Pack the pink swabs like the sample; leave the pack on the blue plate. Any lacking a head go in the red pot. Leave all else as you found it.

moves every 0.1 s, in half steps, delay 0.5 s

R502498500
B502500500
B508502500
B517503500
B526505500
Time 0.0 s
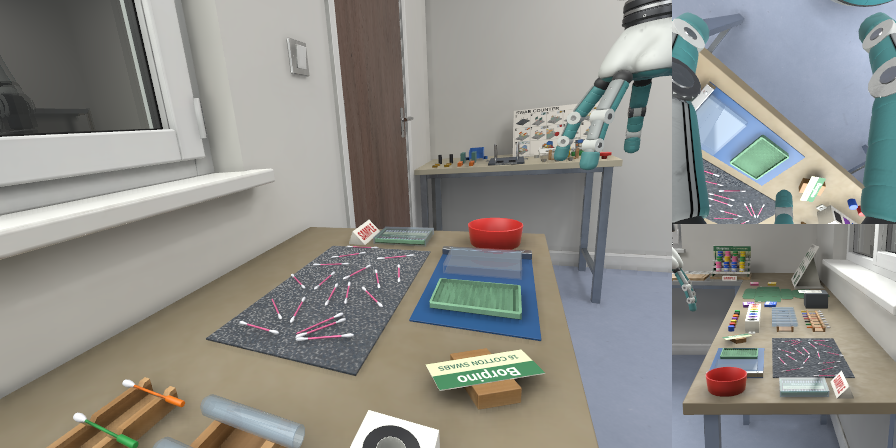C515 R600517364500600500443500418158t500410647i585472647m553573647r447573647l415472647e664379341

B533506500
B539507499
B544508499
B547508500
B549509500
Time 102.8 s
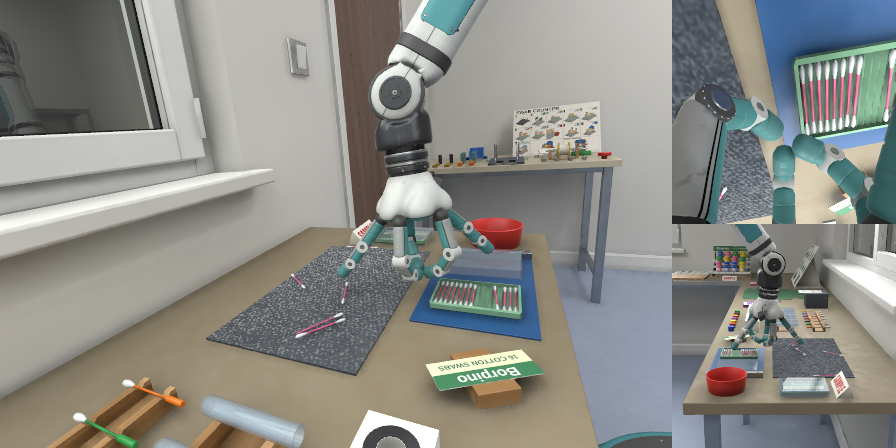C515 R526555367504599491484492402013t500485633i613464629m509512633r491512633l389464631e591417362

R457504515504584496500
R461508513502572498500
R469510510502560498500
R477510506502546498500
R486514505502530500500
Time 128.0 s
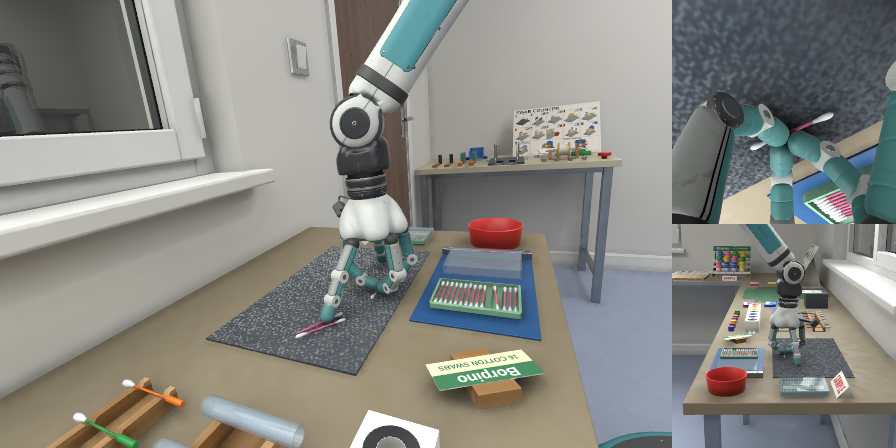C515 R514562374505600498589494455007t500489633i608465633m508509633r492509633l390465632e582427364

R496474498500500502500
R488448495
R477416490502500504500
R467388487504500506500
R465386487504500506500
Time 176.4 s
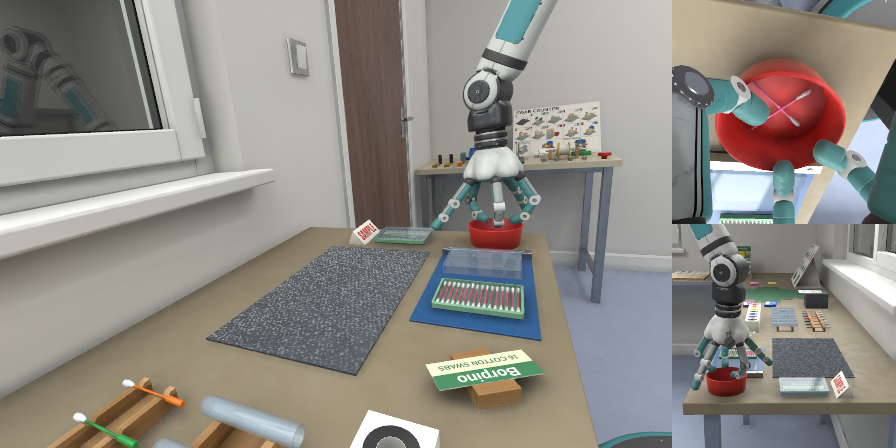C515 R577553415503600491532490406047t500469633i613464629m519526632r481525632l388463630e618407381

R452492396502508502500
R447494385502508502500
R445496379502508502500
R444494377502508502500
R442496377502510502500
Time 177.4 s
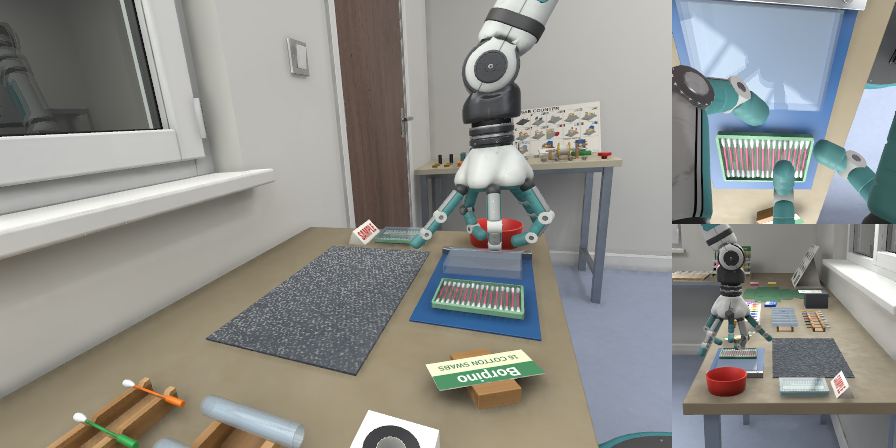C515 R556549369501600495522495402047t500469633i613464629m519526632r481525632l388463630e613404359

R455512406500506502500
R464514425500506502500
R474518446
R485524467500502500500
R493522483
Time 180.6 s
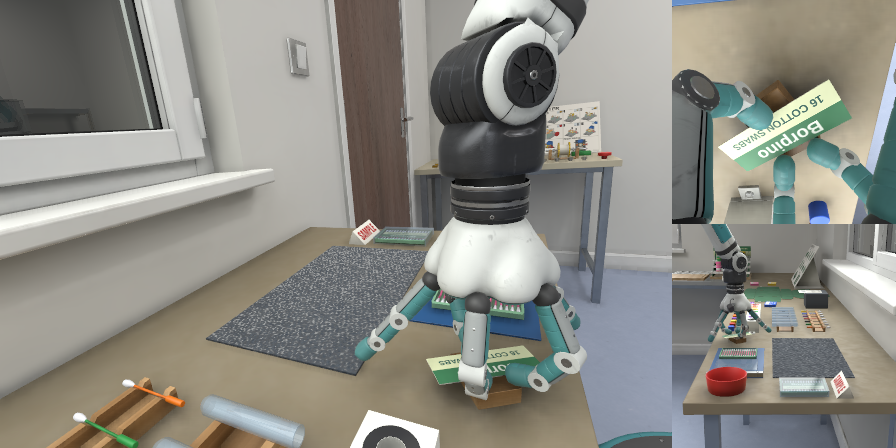C515 R533557322499600500506500400037t500473632i609465632m516521633r485521633l391465633e595415338

R536514595500538500500
R525522564500526500500i499501501
R514516531502514498500
hold
R502498500
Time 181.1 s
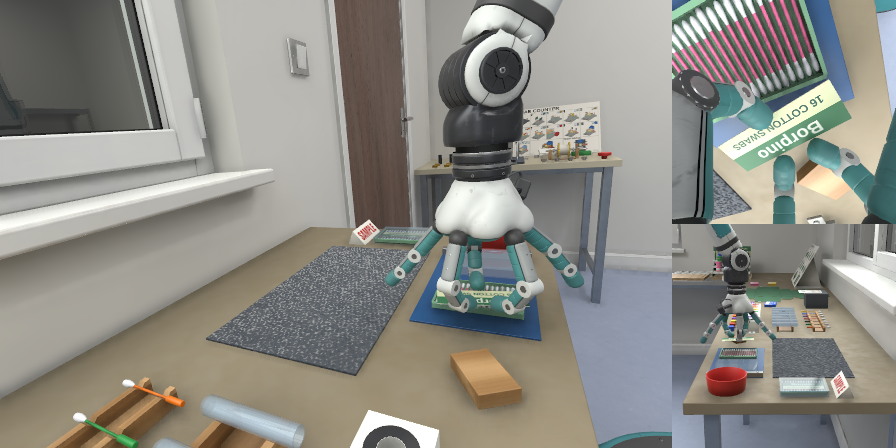C515 R543555351500600499466499406037t500473632i611464631m516521633r485521633l391465633e602409352

hold
hold
R502504502500496502500
R502508502500494502500
R502508502
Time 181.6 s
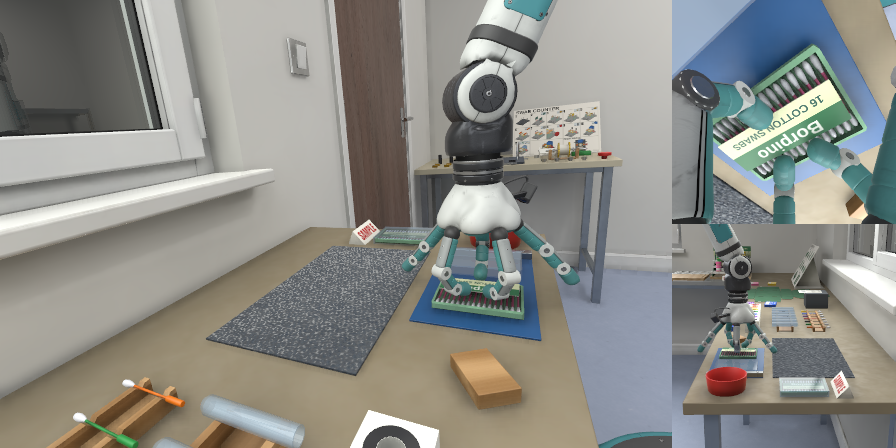C515 R547559359500600500454500411037t500473632i610465632m516521633r485521633l391465633e601410356

R502508500
hold
hold
hold
Rt500501500l499500499
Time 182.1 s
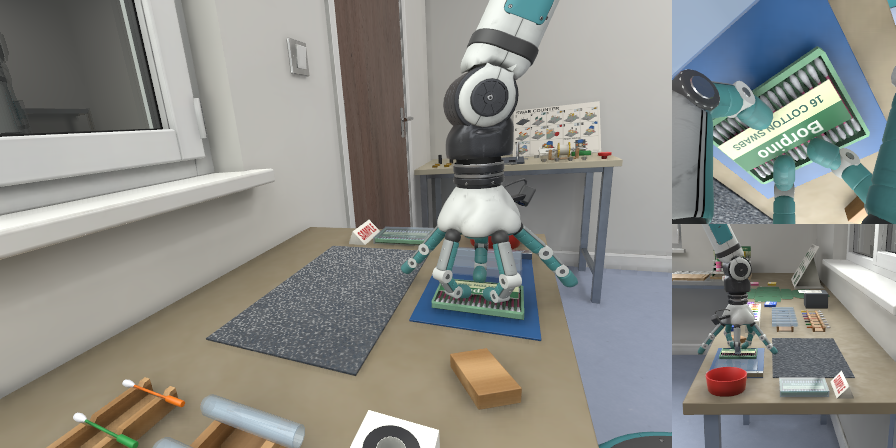C515 R546560360500600500457500410037t500473632i610465632m516521633r485521633l391465633e600411356

Rt500501500r500499500l499500500
Rt500499500m500501500r500501500
Rm501501500r499501500l499500499
Rt500498500m501502500r499502500
Rt500496500i501499499m503503500r497504500l498499498
Ri502499498m502503500l497499497
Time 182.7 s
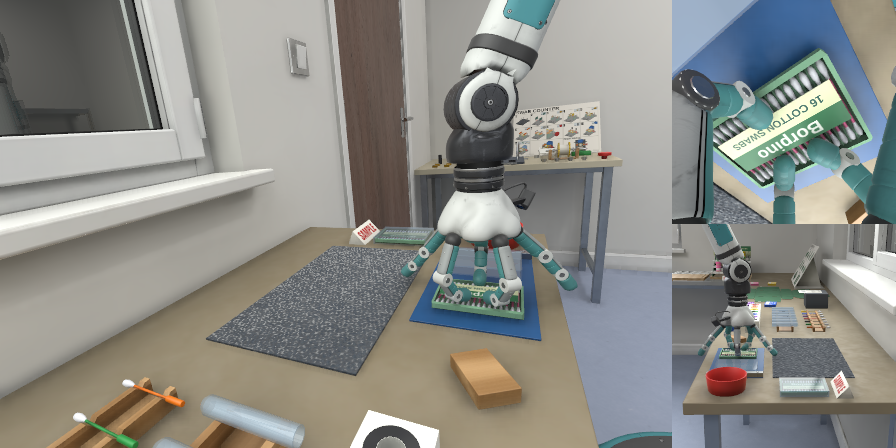C515 R546561360500600500457500410037t500473633i610465632m516521633r485521633l392465634e599411356

Ri503499498
Rl497499498
hold
hold
R502494500
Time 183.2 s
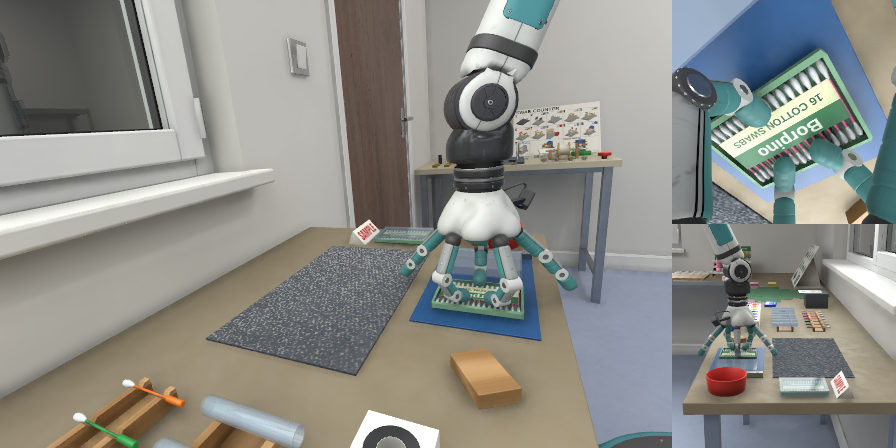C515 R546561360500600500457500410044t500469633i610464631m518524633r483524633l390465632e599411356

R502488500
R502482500
R502478500
R502476500
R504480500
hold
R502496502
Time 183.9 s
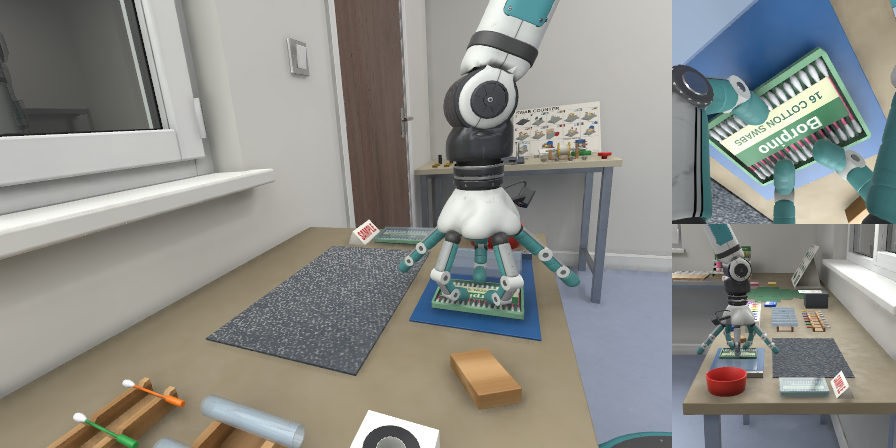C515 R546560360500600500457500410046t500469633i612464630m518525633r482525633l387464629e600410356

hold
hold
R500496496506500498500t500496504m502503504r497503504
R498494494512500495500t500494507m504506508r495506508
R499490492519500489500t500491510m504506508r494508510
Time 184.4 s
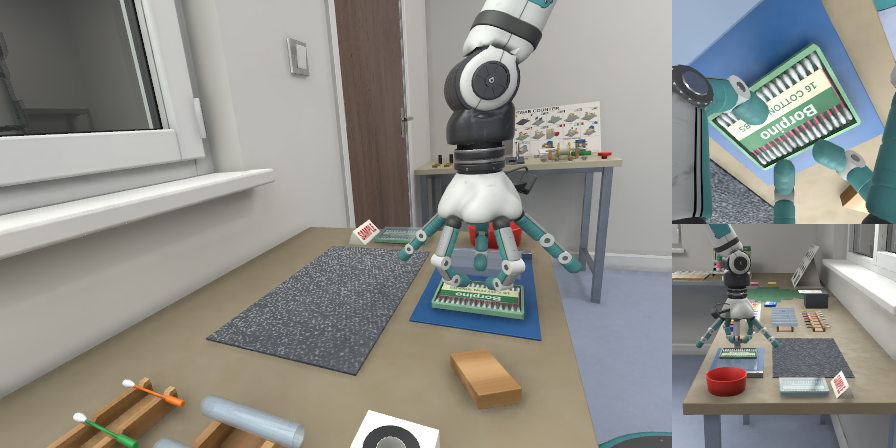C515 R547555360500600500457500410046t500469633i612464630m518525633r482525633l387464629e604408356

R497486490525502488500t500490510m505507509r494509510
R495486488529502486500t500490507m507509507r493509507
R495488490527502486500t500490503m508511505r493509503
R497490492521502490500t500489501m508511502r493509501
R498492496515502493500t500488500m507510501r493510500
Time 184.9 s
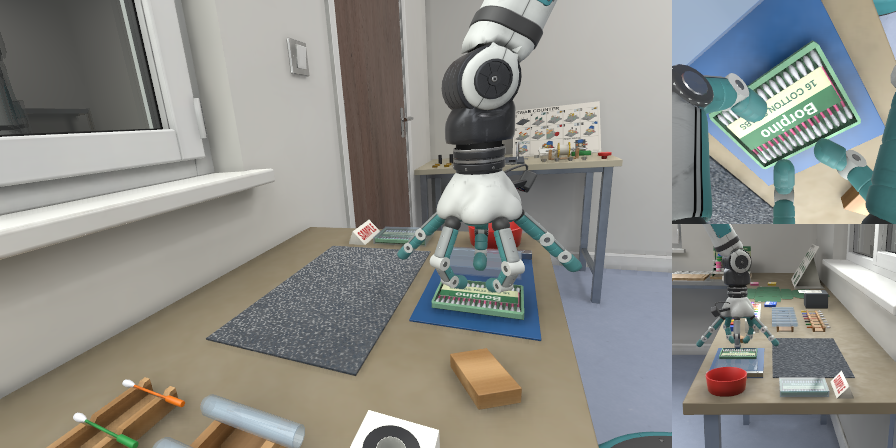C515 R546554359503600506457507410056t500464638i612464630m521529638r479529638l387464629e603409353

R500494498t500488500m507509500r494509500
R502498500502500500500
hold
hold
R504508500
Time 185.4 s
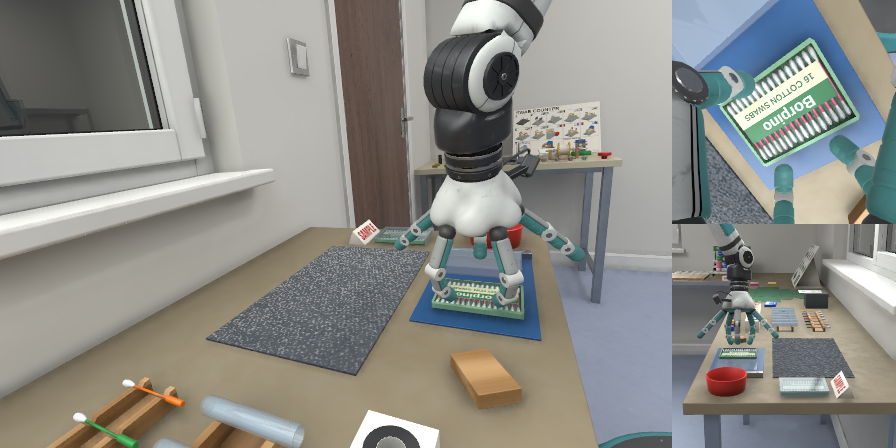C515 R545551357514595529458532415089t500448646i612464630m531543646r469543646l387464629e598412346

R504516500
R504516502
R504510504500502500500
R506504506
R505498508500500500500
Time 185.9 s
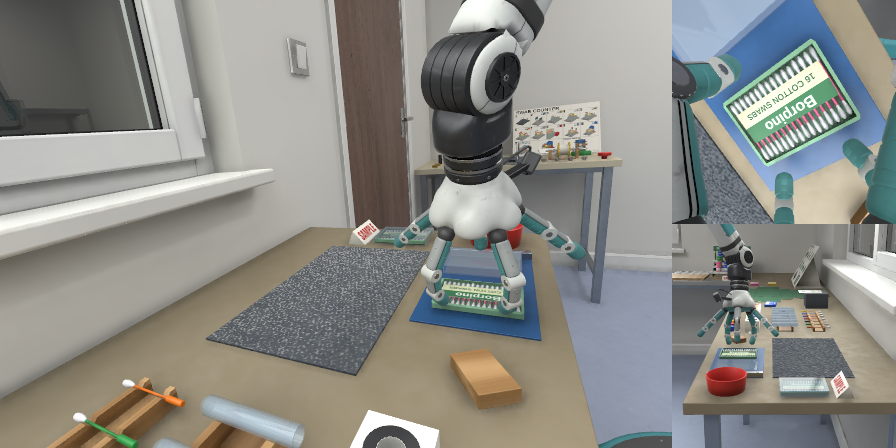C515 R545551357515594531458534416107t500438646i612464630m537550646r464550646l387464629e598412346

R507498511500498500500
R507498511500496500500
R507498513500496500500
R509498517500496500500
R511498519
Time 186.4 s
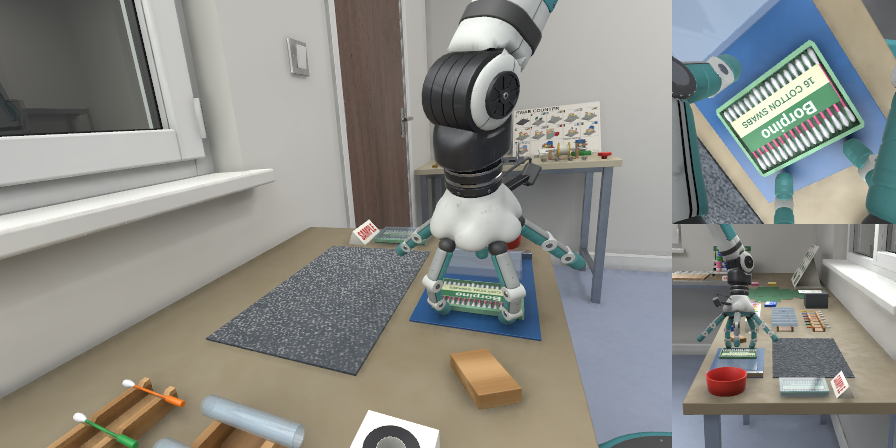C515 R546555358516594531457534417107t500438646i612464630m537550646r464550646l387464629e596413346

R513498519
R511498519
R509498517
R507498511
R506498506
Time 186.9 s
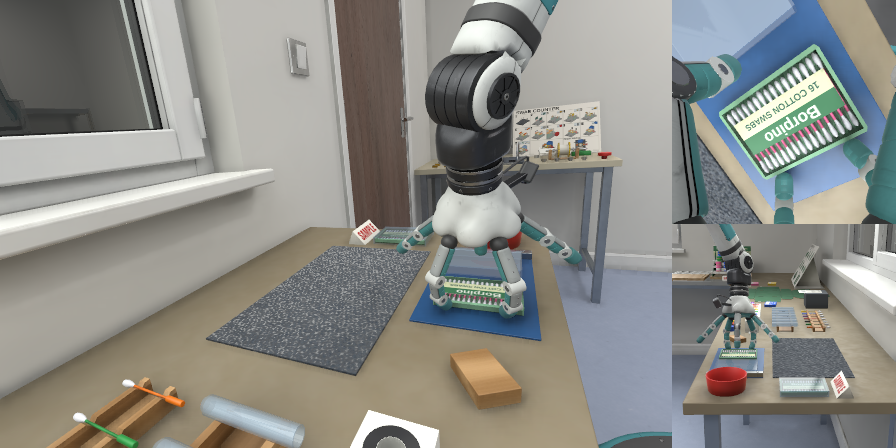C515 R547555362515594531460534415107t500438646i612464630m537550646r464550646l387464629e597413348

R504498504
hold
hold
hold
hold
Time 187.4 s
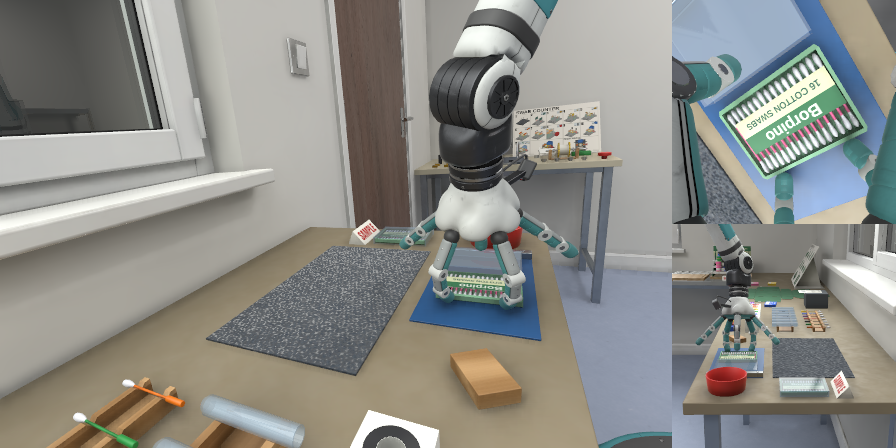C515 R549555366515594531460534415108t500438646i612464630m537550646r464550646l387464629e598412350

hold
hold
R502498500500498500500
R502498502500496502500
hold
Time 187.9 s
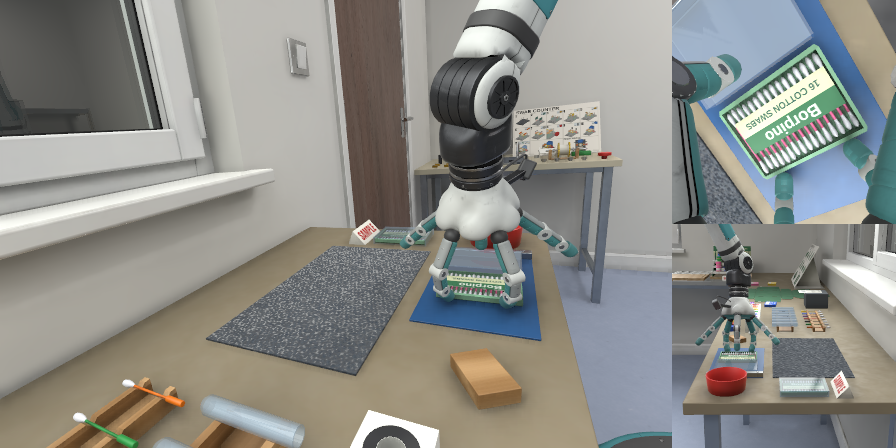C515 R549555366515594531460535415107t500438646i612464630m537550646r464550646l387464629e598412350

hold
hold
hold
hold
hold
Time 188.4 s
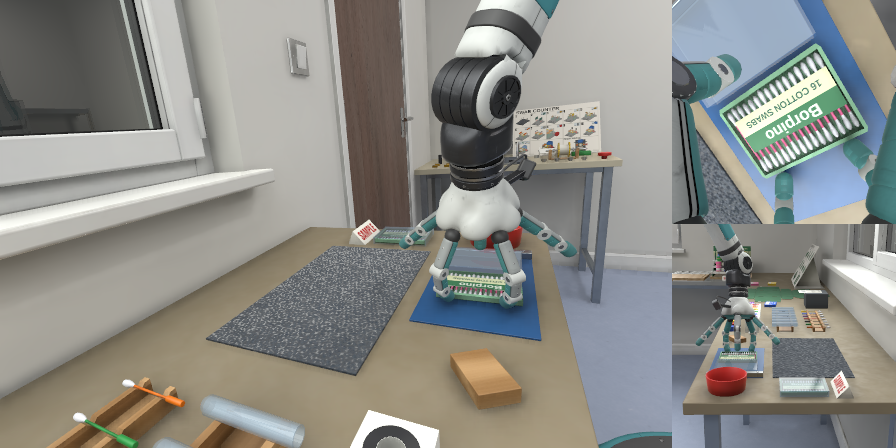C515 R549555366514594531461534414108t500438646i612464630m537550646r464550646l387464629e598412350

hold
hold
R506498504
R507498509498500498500
R507498511
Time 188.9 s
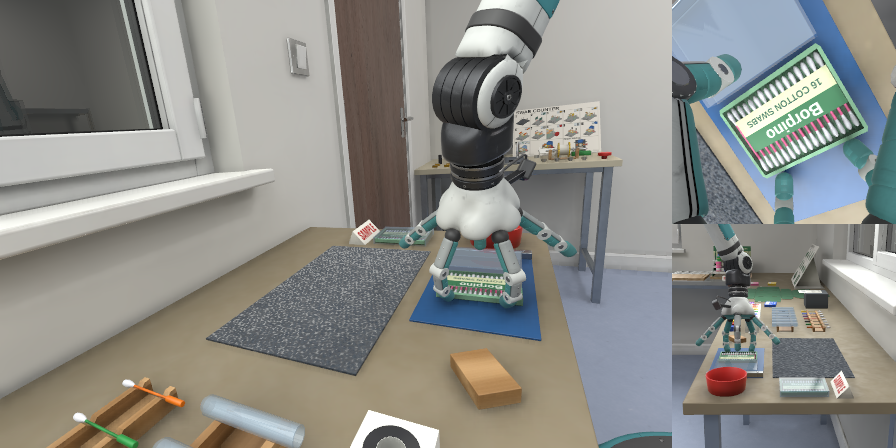C515 R549555366514594531461534414108t500438646i612464630m537550646r464550646l387464629e598412350

R507500511
R507498509
R505498508
hold
hold
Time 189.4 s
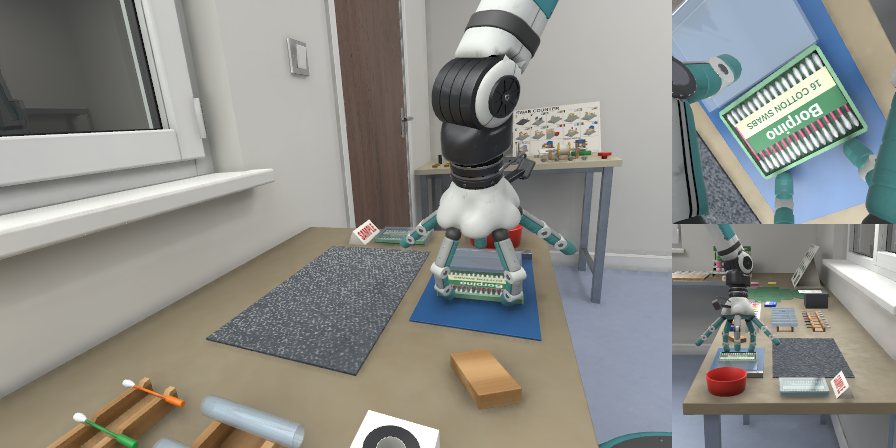C515 R550555368515594531461534414108t500438646i612464630m537550646r464550646l387464629e598411351

hold
hold
hold
R506498504502502502500
R507498511
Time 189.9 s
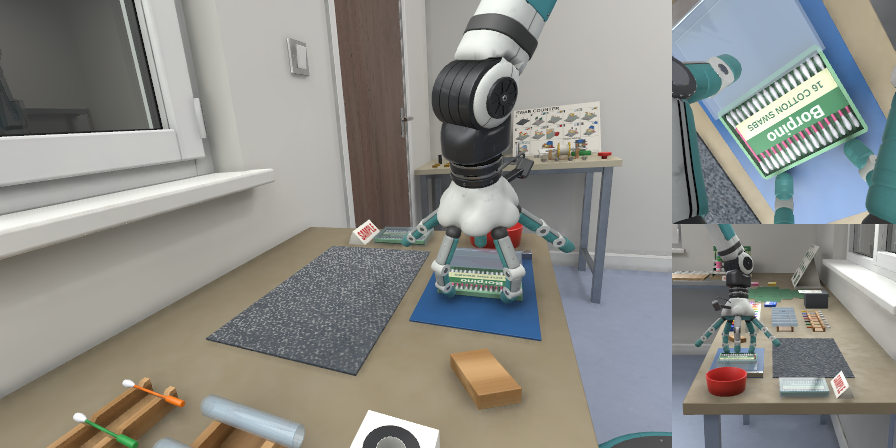C515 R551555369515594531461534414108t500438646i612464630m537551646r464550646l387464629e599411351

R511498517
R512498523
R516498529
R519498534500502500500
R519498536
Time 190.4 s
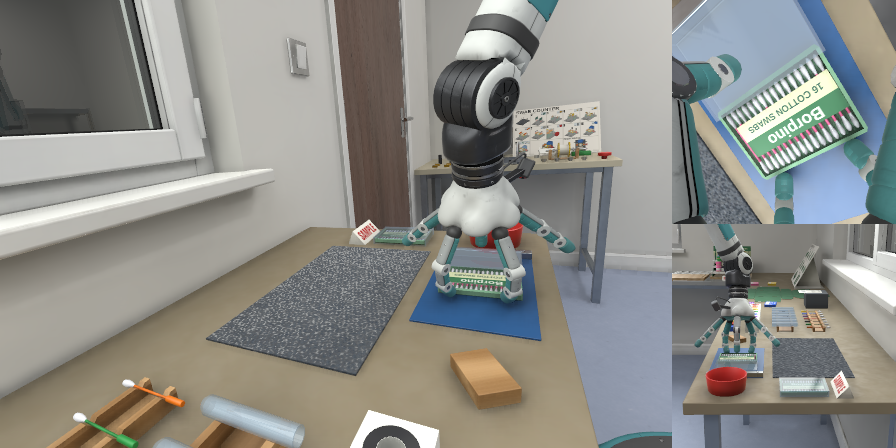C515 R551555370514594531460534415108t500438646i612464630m537551646r464550646l387464629e599411352

R517498535
R518500532
R518500528
R514498525
R511498519
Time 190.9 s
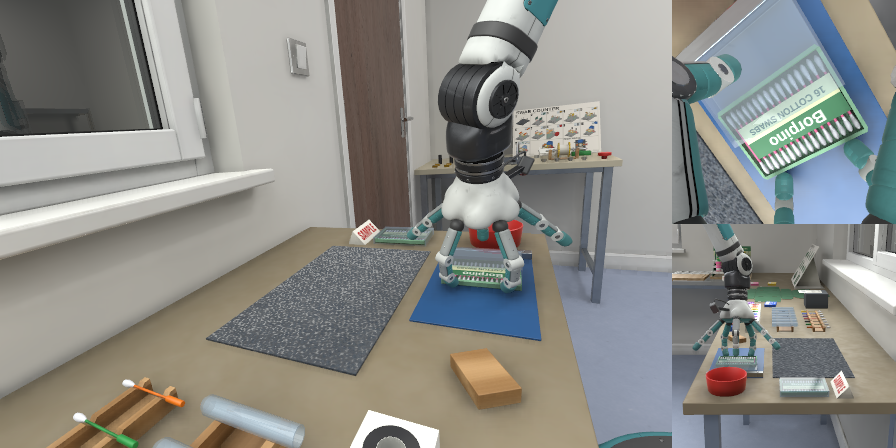C515 R555555378514594531460534415108t500438646i612464630m537551646r464550646l387464629e601410356

R509500513
R507500509
hold
R504498502
hold
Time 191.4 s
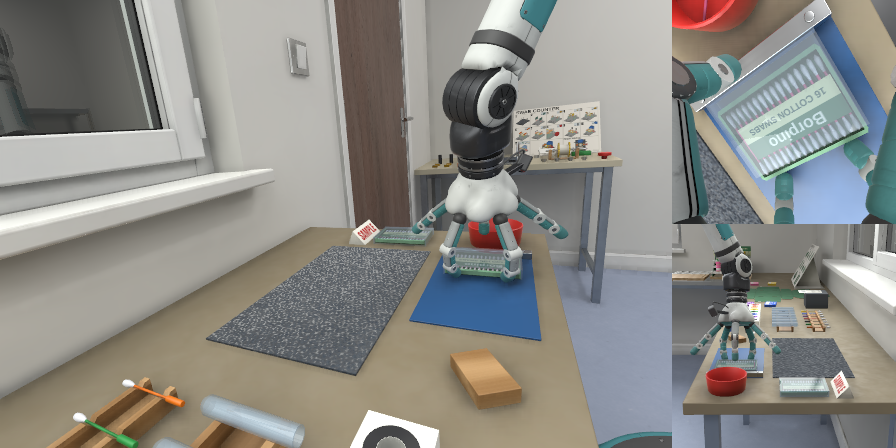C515 R559555386514594531460534415108t500438646i612464630m537551646r464550646l387464629e602409359

Rm499499500
R502498500
hold
hold
hold
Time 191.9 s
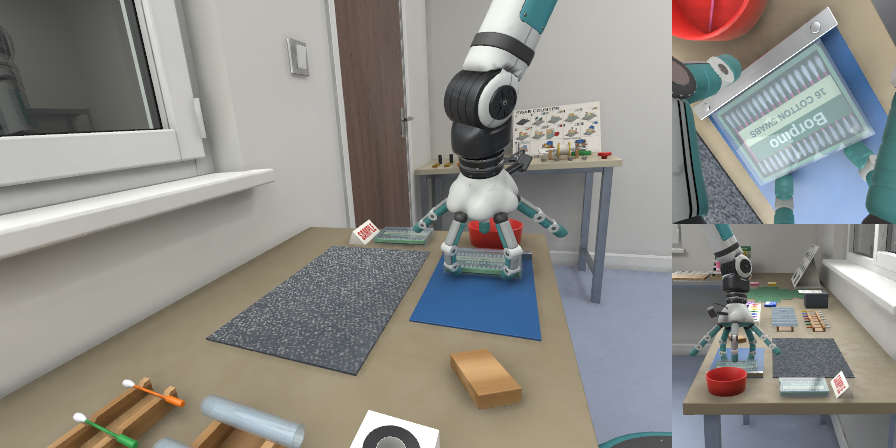C515 R559555387514594531460534415108t500438646i612464630m537551646r464550646l387464629e603409359

hold
hold
hold
Rm500499501
Rm500498501
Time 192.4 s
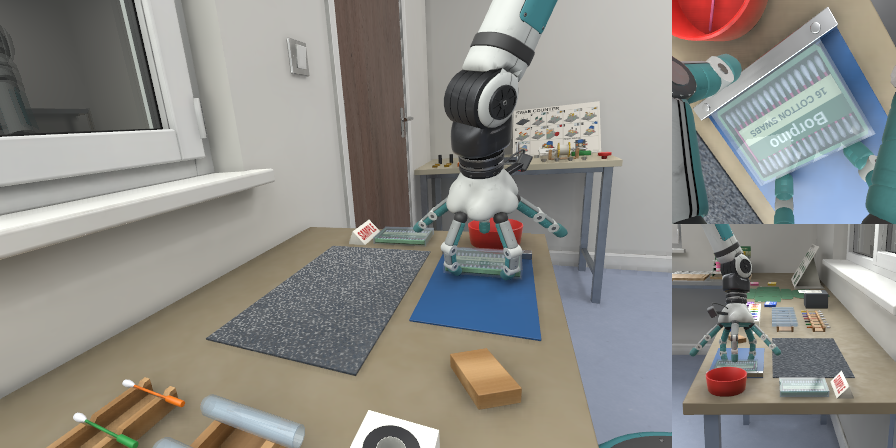C515 R559555387514594531460534415108t500438646i612464630m536551646r464550646l387464629e603409359

R502498500t500498500m500499501r499501500
R498494494t500495500m503503500r497504500
R497488488t500492500m506507500r495507500
R495476488t500490500m507510499r493509500
R497464492t500489500m507510499r493509500
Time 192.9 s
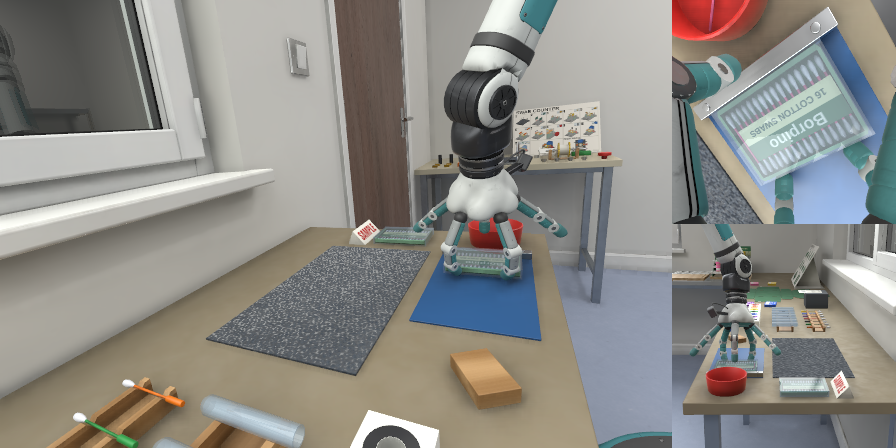C515 R559555387514594531460534415108t500438646i612464630m536551647r464550646l387464629e603409359

R502454498496502502500t500488500m506509499r493509500
R506446504492502503500t500487500m506509500r493509500
R507422511487500507500t500488500m507509500r493510500
R507398513483500509500t500491500m506508500r494508500
R509386515479500510500m504505500
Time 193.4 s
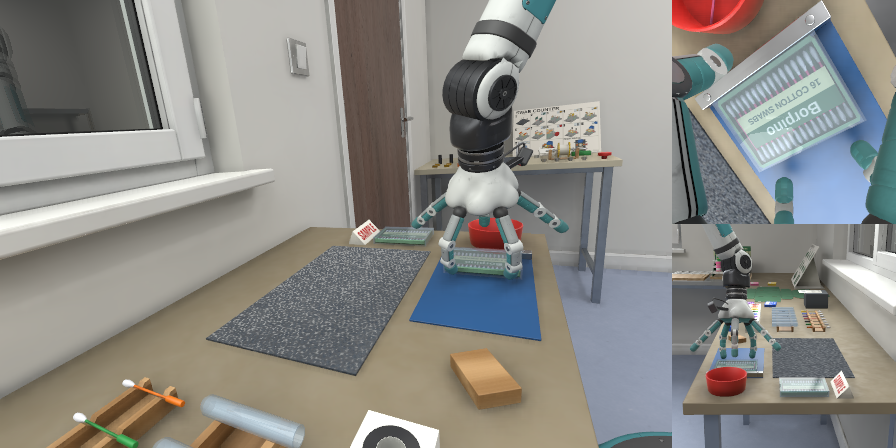C515 R558550384514594531460534415130t500427646i612464630m543559647r457559647l387464629e606407358

R509390515479500510500
R507414511485500507500
R506442506490500503500
R502472504
hold
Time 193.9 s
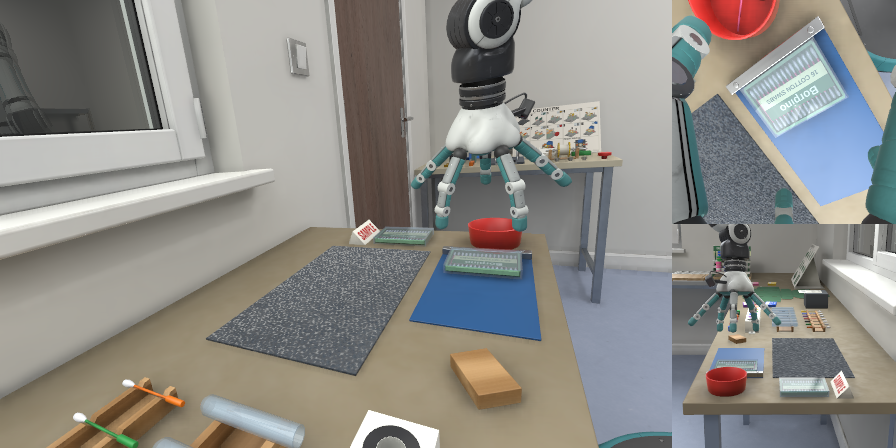C515 R559527386508598518457519412158t500410646i612464630m553572646r447572647l387464629e629399357

hold
hold
hold
hold
hold
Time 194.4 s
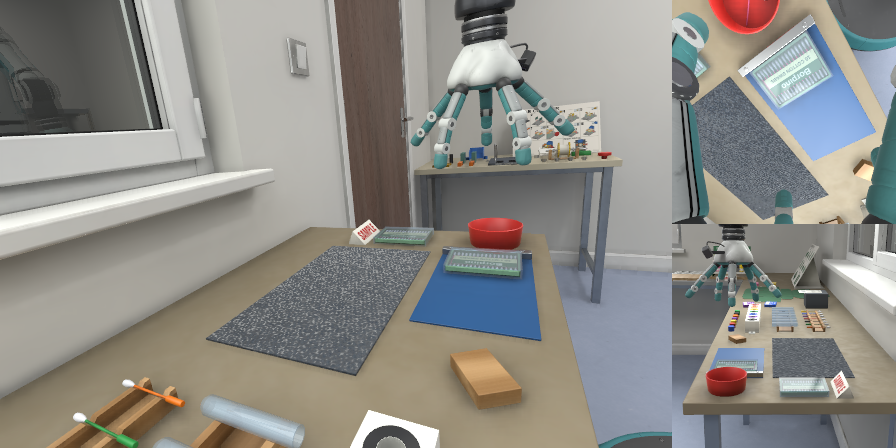C515 R560513388504599509457510410158t500410646i612464630m553573646r447572647l387464629e639397355

R504498502
hold
hold
hold
hold
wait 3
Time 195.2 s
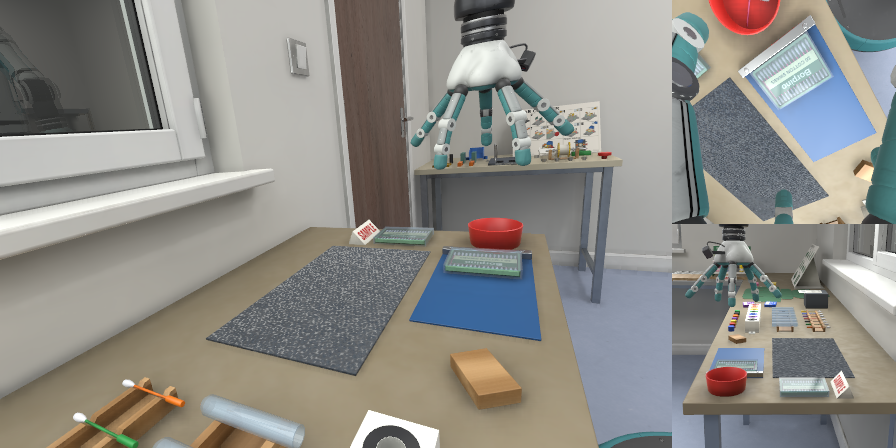C515 R560514388504599510457510410158t500410646i612464630m553573646r447572647l387464629e639397355

hold
hold
hold
hold
hold
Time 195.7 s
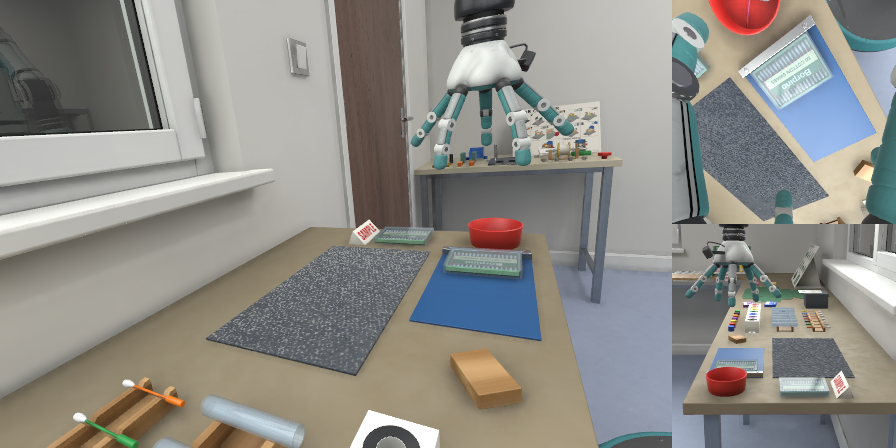C515 R560514388504599510457510410158t500410646i612464630m553573646r447572647l387464629e639397355

hold
hold
hold
hold
hold
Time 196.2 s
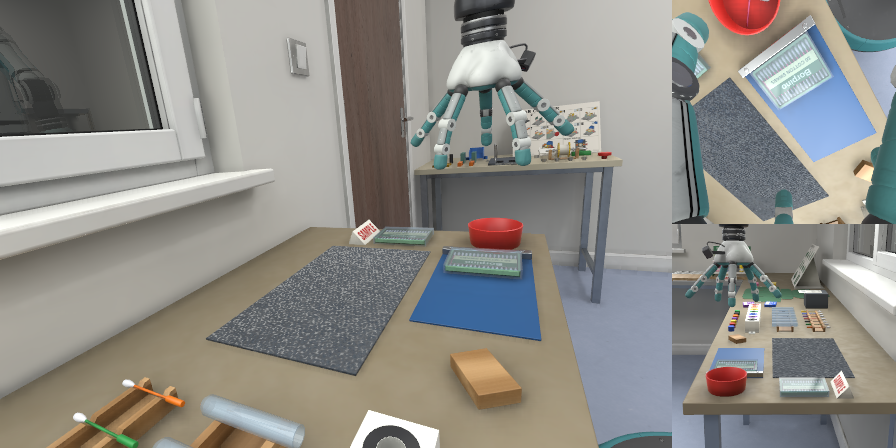C515 R560514388504599510457510410158t500410646i612464630m553573646r447572647l387464629e639397355

done
